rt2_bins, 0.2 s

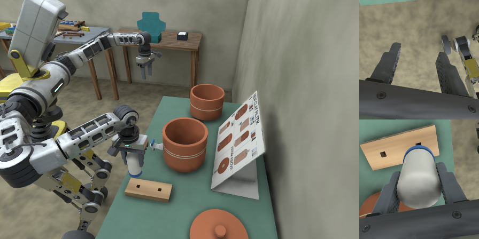R 458 -299 991, 0 0 -100, -97 22 0, 47. L 456 318 1046, 0 0 -100, -51 -86 0, 50. Base. Camera 600 -828 1585, 3 80 -60, 100 -4 1

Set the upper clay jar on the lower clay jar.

0 128 128 128 128 128 128 157 128 128 128 128 128 128 139 135 128 127
